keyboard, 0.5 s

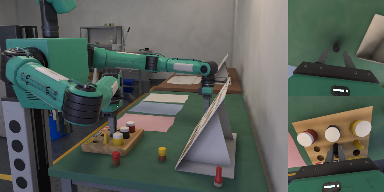R -138 393 1097, 0 100 -1, -28 0 -96, 15. L 316 373 1327, 0 100 0, -29 0 -96, 51. Base. Camera 1250, 0 22 98, 100 2 0

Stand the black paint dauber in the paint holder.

R> f5 x5 L> z10
